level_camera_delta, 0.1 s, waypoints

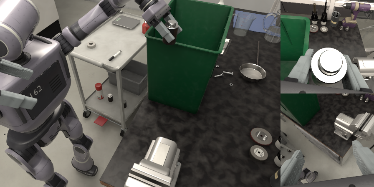R -268 358 362, 65 69 30, 40 2 -92, 94. L 121 405 684, 66 63 -41, -53 1 -84, 54. Camera 870, 0 72 69, 100 0 0

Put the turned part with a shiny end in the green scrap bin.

R499500499 L514484547503495504490
